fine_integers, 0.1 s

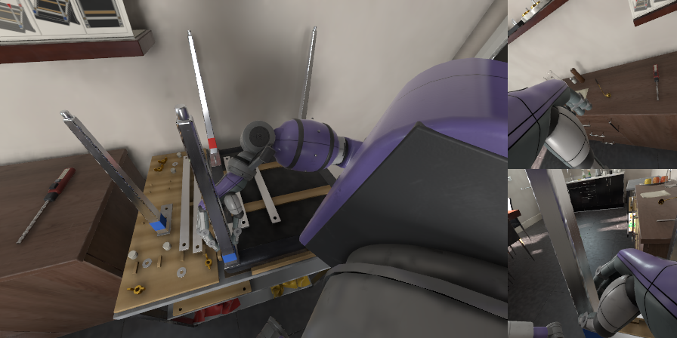R 291 -133 171, -55 38 -74, 59 81 -2, 20, tips 16 29 124, 24 64 125, 7 64 125, -10 43 56. L 435 408 580, 0 0 -100, -100 0 0, 96, tips 15 12 123, 21 -106 124, 4 -106 125, -13 -107 122. Base. Head -50 45. Camera 154 -62 521, 45 -54 -71, -77 -64 0
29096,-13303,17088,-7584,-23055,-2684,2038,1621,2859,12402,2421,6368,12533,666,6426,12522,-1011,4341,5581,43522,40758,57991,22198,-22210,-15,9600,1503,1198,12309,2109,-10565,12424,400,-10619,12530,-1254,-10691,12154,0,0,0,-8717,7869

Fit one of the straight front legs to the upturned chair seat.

29111,-13359,17059,-7606,-23048,-2664,556,2068,5667,11298,2124,4803,11973,561,5047,11931,-1010,4349,5583,43490,40756,58019,22201,-22211,-11,9600,1503,1198,12309,2109,-10565,12424,400,-10618,12530,-1254,-10690,12154,-8,-5,-2,-8714,7867
